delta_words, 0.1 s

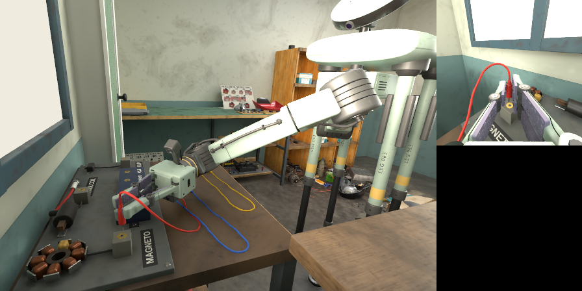R -146 216 348, -48 8 -87, -88 -1 48, 10. Base. Camera 310, 1 27 96, 100 -5 0

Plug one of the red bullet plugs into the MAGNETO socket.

R left 1 down 8 close 10 B500500500
